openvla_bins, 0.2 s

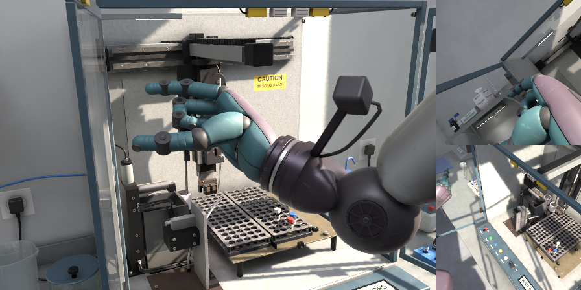R -70 -34 413, -100 -4 -6, -2 -64 77, 58, tips 15 -3 124, 16 96 125, 6 44 75, -10 40 67, -21 39 59. Camera 496, -3 -96 -28

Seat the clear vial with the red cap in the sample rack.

141 137 152 117 148 123 108 128 134 128 128 119 128 128 128 128 128 128 128 128 128 128
